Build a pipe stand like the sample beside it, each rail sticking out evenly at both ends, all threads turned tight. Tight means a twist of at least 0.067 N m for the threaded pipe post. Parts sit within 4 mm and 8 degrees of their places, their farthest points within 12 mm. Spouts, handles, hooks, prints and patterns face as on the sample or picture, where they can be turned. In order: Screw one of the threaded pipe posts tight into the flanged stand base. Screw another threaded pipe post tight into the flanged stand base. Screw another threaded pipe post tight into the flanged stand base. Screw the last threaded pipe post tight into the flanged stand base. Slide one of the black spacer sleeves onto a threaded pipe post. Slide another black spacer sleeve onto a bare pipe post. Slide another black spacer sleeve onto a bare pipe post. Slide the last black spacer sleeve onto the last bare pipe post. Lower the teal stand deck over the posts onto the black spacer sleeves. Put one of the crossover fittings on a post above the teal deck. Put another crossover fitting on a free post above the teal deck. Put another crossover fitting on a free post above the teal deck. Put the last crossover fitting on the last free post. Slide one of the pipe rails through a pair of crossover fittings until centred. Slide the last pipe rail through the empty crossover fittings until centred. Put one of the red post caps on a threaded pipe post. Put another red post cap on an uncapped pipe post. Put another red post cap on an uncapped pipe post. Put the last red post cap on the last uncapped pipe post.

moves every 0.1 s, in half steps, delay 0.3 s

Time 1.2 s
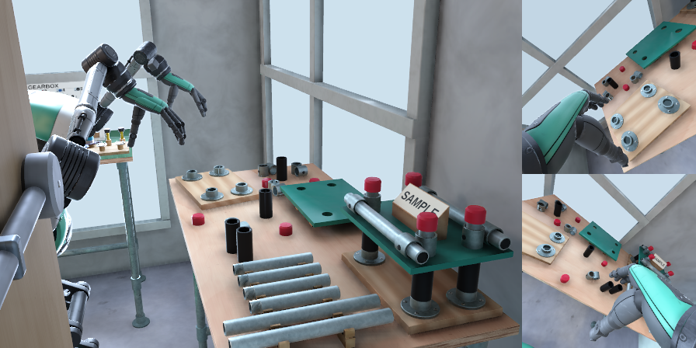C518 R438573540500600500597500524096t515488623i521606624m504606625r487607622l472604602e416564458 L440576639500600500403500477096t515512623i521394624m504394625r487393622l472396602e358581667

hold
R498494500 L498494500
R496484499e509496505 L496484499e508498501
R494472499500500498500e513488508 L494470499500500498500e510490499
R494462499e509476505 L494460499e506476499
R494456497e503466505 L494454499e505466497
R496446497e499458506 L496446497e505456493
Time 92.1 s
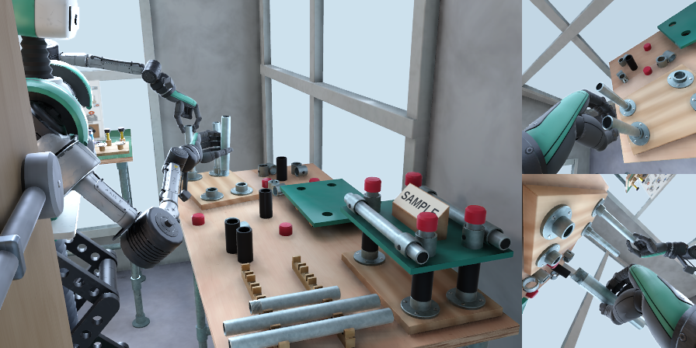C518 R474596600586501550450501586017t515530624i520562625m504562625r488563622l473559609e447605472 L439592654499600500407499463018t515469624i524436625m506436625r491460559l479460553e334529637

L500500500500594500500t501489497i499506498m499506498r500499500l500500499
L500500500500604500500t499500500i500500499m500501500r500500501l500501501
L500500500500610500500t500501500i500499500m500499500
L500500500500614500500t500501500i500499500m500498500
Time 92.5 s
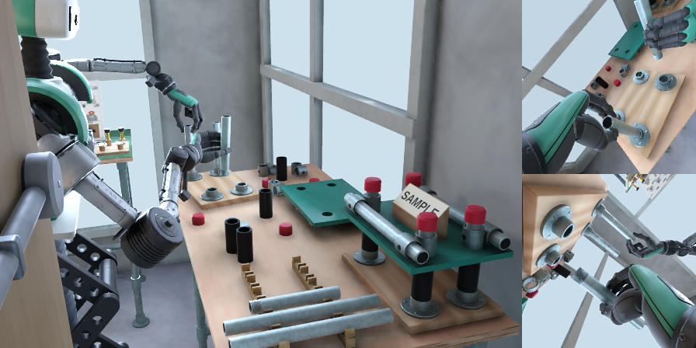C518 R474596600586501550450501586017t515530624i520562625m504562625r488563622l473559609e447605472 L439592654500600500403500526019t516470624i524436625m507436625r490459557l478459551e337539641

L500500500500564500500t500501499i500498500
L500500500500476500500t500502500i500497500m500497500
L496498499502412500500t500503500m500497500
L492496497502390500500
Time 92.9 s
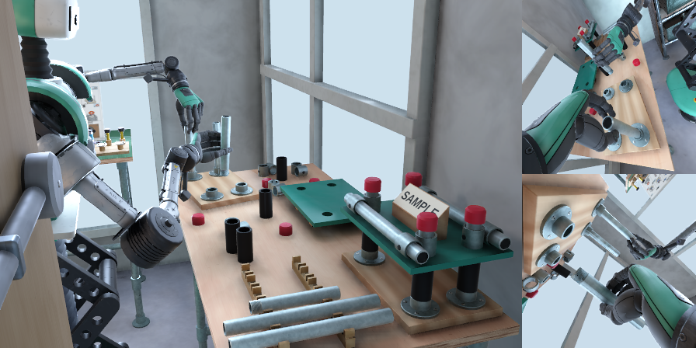C518 R474596600586502550450501586017t515530624i520562625m504562625r488563622l473559609e447605472 L440592655501600499442501581023t516473624i525435625m506434625r491459558l478460552e352550646

L495496495502392500500t500503500i500498500m500498500r500500502l500500502
L501500496500402498500i499498500r500502503l501502503
L502500498500410498500r500501505l501501505
L502498498502414498500
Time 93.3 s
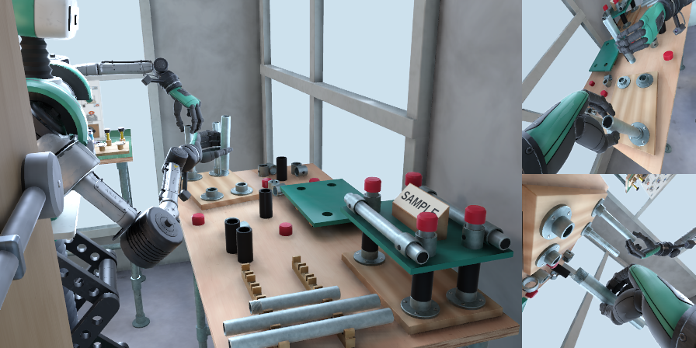C518 R474596600586501550450501586017t515530624i520562625m504562625r488563622l473559609e447605472 L439591654499600500403499525029t515475624i525432625m506431625r491459558l478460553e337538641

L501498496502418500500r499499503e501466490
L499500496500418500500r499499503l500500502e512494504
L500500498500408500500r500500502
L502498500500396498500t500499500i500501500m500503500r500500502l500500502
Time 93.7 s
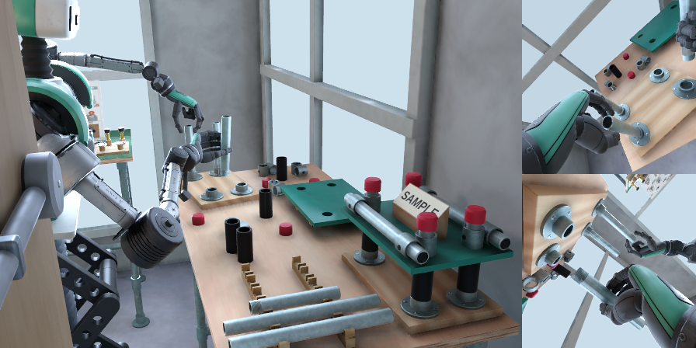C518 R474596600587501550450501586017t515530624i520562625m504562625r488563622l473559609e447605472 L439592654500600500405500470031t515476624i524430625m507430625r491461563l479461557e334529637

L502498500502392498500t500497500i500503500m500505500
L502498500502400500500
L500500500500468500500t500497500i500504500m500505500e528550516
L498502500500550502500t500497501i500504501m500499500
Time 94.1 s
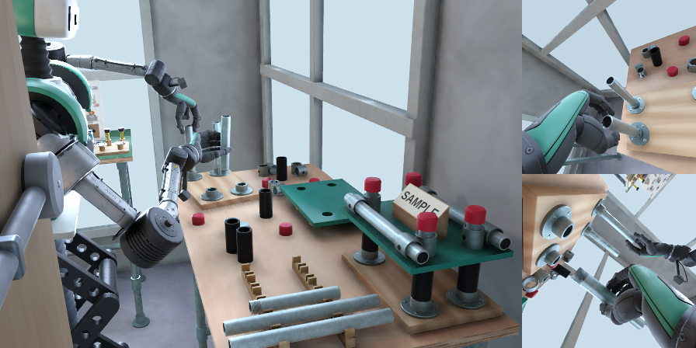C518 R474596600587501550450501586017t515530624i520562625m504562625r488563622l473559609e447605472 L440592654501600499454500411029t515476624i524431625m506432625r490460566l479461559e342536642

L492498497500596502500m500499500
L493498495498604502500t500498500i499500500m500502499
L496498499498598500500t500488496i499504498m499509497r500499498l500500498
L500498502498590498500t502479492i498511496m499515495r500500497l501500497
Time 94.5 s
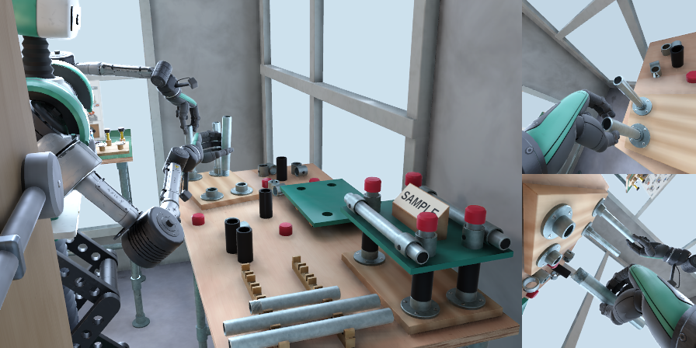C518 R474596600586502550450501586017t515530624i520562625m504562625r488563622l473559609e447605472 L440592654500600500448500414024t516474624i524435626m507434625r490460566l479461560e343539643

L500498502498584498500t502477491i499513495m499516494
L500496500498584498500t502476491i499514496m500515494r500500497l501499497
L500496500498586498500t501476491r500500497
L500496500498590498500t500484495i499508498m500510497r500500499l500500499
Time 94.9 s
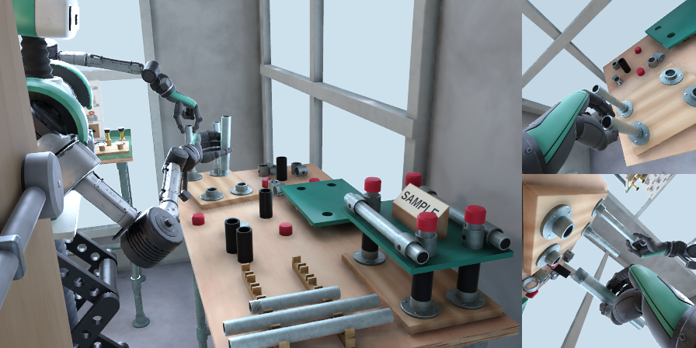C518 R474596600586502550450501586017t515530624i520562625m504562625r488563622l473559609e447605472 L439592654499600500403499474019t517469623i523435625m506436625r490460563l479461557e334529637

Rt495525491i500485495m500492497r500498500l500498499 L500498500500600498500t500496499i499502499m499502499r500500501l500501501
L500498500500608498500t500501500i499499500m499500500r500500502
L500498500500612500500t500501500i499498500m500499500
L500498500500586500500t500502500i500498500m500498500
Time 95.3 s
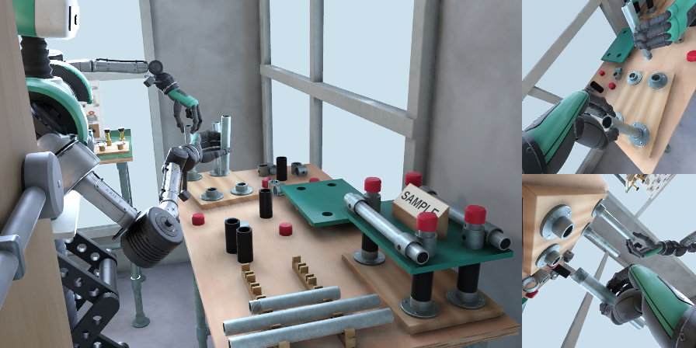C518 R474596600586502550450501586017t515530624i521562625m504562625r488564622l473559609e447605472 L439592655500600500408500539019t517470624i524435625m506436626r490460562l479461556e339540642

L500500500500506502500t499502500i500497500m500497500
L498500498502428502500
L494498497502392500500
L495498495502390500500e424434465
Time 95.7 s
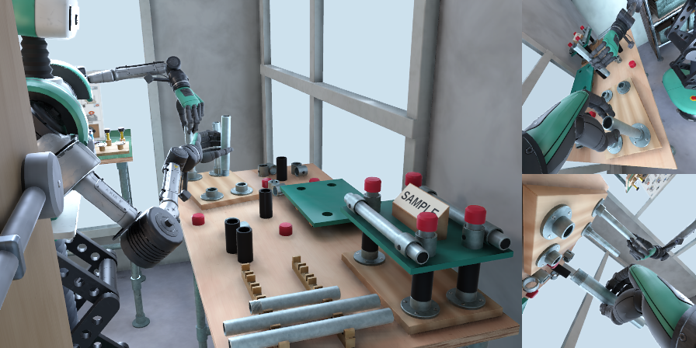C518 R474596600586502550450501586017t514530624i521562625m504562626r487564622l472559609e447605472 L440592655501600499442501581024t517472624i523433625m506434626r490460563l479461557e351550646

L498498498500400498500t499501500m500498500r500500501l500500501
L502500498500410498500t499502500i500499500r500500502l500500502e468438471
L502500498500416498500t499503500m501498500
L501500496500418500500r500500502
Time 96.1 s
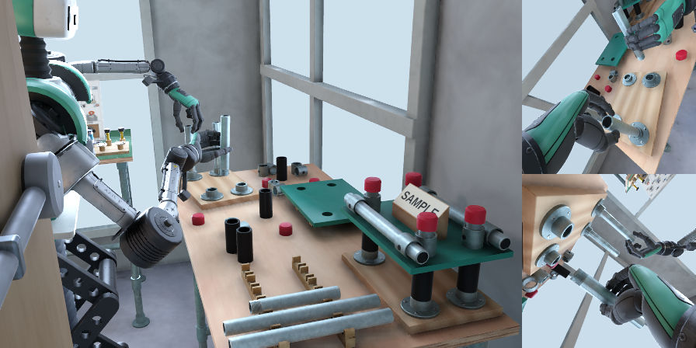C518 R474596600586501550450501586017t514530624i521562625m504562626r487564622l472559609e447605472 L439592654500600500402500522027t517473624i523431625m505432626r490460563l479461557e338538641

Rt497526490i500487495r500496499 L499498496500420500500l500500501
L498500498500412500500e516514512
L500500500502400500500m500501500
L504496503502396498500t499496501i500505500m500506500
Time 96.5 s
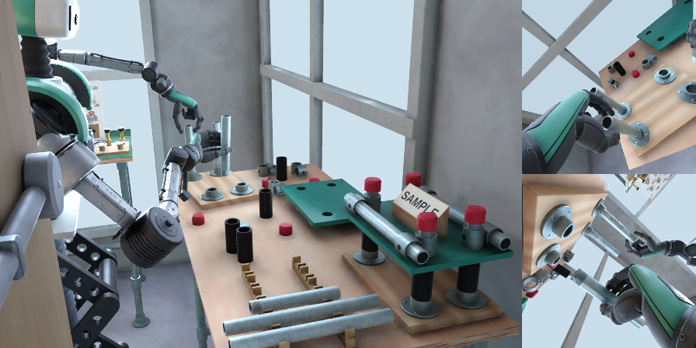C518 R474596600586501550450501586017t514530624i521562625m504562626r487564622l472559609e447605472 L439592654500600499408499462031t516476624i524430625m506430626r490460565l479461559e334526636

L502498502502400498500
L500500500500426500500i500505500m500506499
L498500498500498502500t500499500i500501500m500501500e506512503
L496500497500566502500t501491497i500503499m500505498r500500499e445428472
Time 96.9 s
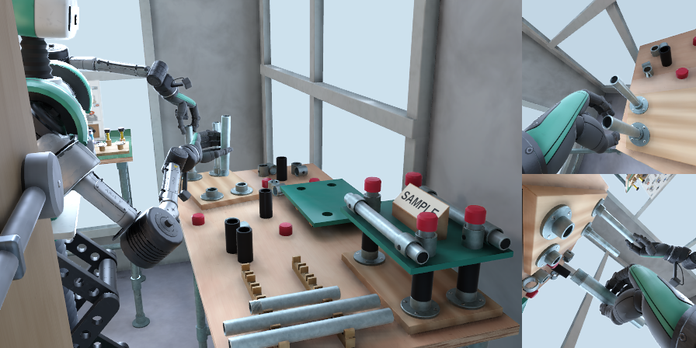C518 R474596600586501550450501586017t514530624i522562625m504562626r487564622l472559609e447605472 L440592654501600500462500408025t515474625i524434625m506434626r490460566l478461559e344538643

L494498497500598502500t502480493i499508497m499510496r500500497l501499498
L494498497498604500500t502472490i498512496m499514494
L498498500498598500500t501476491i498513496r500500497l501499497
L500496502498588498500i498514495m500515493r500500497
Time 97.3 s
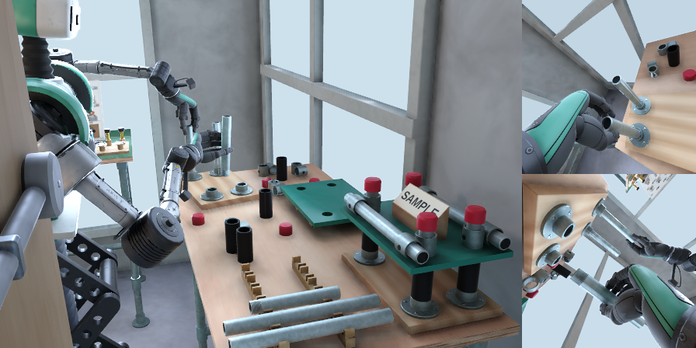C518 R474596600586502550450501586017t514530624i522562625m504562626r487564622l472559609e447605472 L440592654500600500445500416021t516471624i524435625m506435625r490460565l478461559e343537643

Rt498526491l501498499 L500496500498582498500t499477491l500500498
L500496500498582498500t494477491m500513494r500500497l500500498e498544512
L498498498500500500500t490478492m500511496r500500497l500500498
Lt487479492m501510496l500499498
